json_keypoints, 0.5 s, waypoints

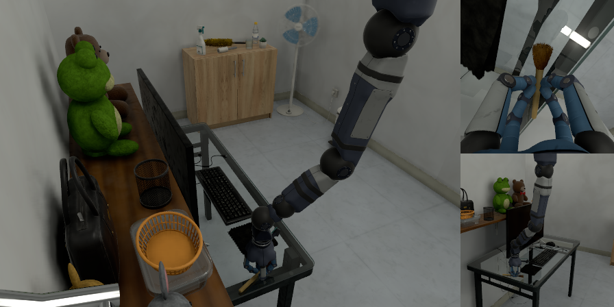R 220 -117 765, -1 0 -100, 49 87 0, 10, tips 0 -13 145, 13 5 143, 3 13 144, -10 -4 142. Base. Camera 693 391 1697, -48 -69 -55, -82 57 0
{"arm": {"points": [221.0, -117.3, 885.5, 213.1, -130.7, 765.6, 227.8, -104.3, 765.4], "thumb": [0.0, -12.9, 144.6], "index": [13.3, 4.9, 143.4], "middle": [3.4, 13.3, 144.0], "ring": [-9.7, -4.1, 142.3]}, "base": [0.0, 0.0, 0.000]}

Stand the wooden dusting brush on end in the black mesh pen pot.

{"arm": {"points": [215.6, -114.8, 917.5, 210.1, -123.4, 797.5, 219.9, -105.9, 797.5], "thumb": [0.0, -0.1, 136.5], "index": [-3.8, -0.1, 133.7], "middle": [0.5, -4.9, 133.8], "ring": [5.3, -0.1, 133.3]}, "base": [-0.1, -0.1, 0.000]}
